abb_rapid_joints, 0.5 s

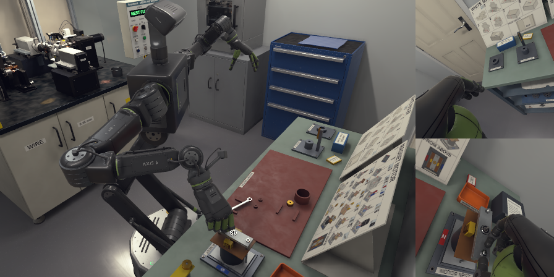R joints 110 113 -112 129 50 -74 62, 313 -509 113, -1 1 -100, 75 -66 -1, 6, tips 18 32 106, 18 62 108, 6 43 73, -10 40 63, -21 39 59. L joints 83 83 -41 136 91 -98 52, 332 302 306, 0 0 -100, -100 0 0, 96, tips 15 12 123, 21 -106 124, 4 -106 125, -13 -107 122, -28 -104 102. Torso joints 436. Base. Camera 376 -1083 775, -13 84 -53, 99 15 -1
T_ROB_R: MoveAbsJ [110.3,113.0,-112.1,128.8,50.1,-74.3,62.5], vmax, fine, tool0;
T_ROB_R: g_MoveTo 6.4;
T_ROB_R: Set_thumb [18.0,31.5,106.2];
T_ROB_R: Set_index [17.8,62.5,108.0];
T_ROB_R: Set_middle [6.2,43.4,73.5];
T_ROB_R: Set_ring [-10.1,40.3,63.4];
T_ROB_R: Set_little [-21.4,39.0,58.9];
T_ROB_L: MoveAbsJ [83.0,82.6,-40.7,136.4,90.6,-97.7,51.6], vmax, fine, tool0;
T_ROB_L: g_MoveTo 96.0;
T_ROB_L: Set_thumb [15.0,12.0,123.1];
T_ROB_L: Set_index [21.1,-105.7,124.2];
T_ROB_L: Set_middle [4.0,-106.2,125.3];
T_ROB_L: Set_ring [-12.6,-106.9,121.5];
T_ROB_L: Set_little [-28.2,-104.4,102.2];
Set_torso [435.8];
Set_base [0.0,0.0,0.0];

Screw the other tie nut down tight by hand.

T_ROB_R: MoveAbsJ [98.5,115.7,-102.1,114.5,91.1,-50.9,-10.0], vmax, fine, tool0;
T_ROB_R: g_MoveTo 6.9;
T_ROB_R: Set_thumb [18.0,31.0,106.5];
T_ROB_R: Set_index [17.7,62.3,107.9];
T_ROB_R: Set_middle [5.7,43.5,73.6];
T_ROB_R: Set_ring [-10.0,40.2,65.9];
T_ROB_R: Set_little [-21.1,39.0,59.1];
T_ROB_L: MoveAbsJ [83.0,82.7,-40.7,136.5,90.6,-97.6,51.6], vmax, fine, tool0;
Set_base [0.1,0.1,0.0];
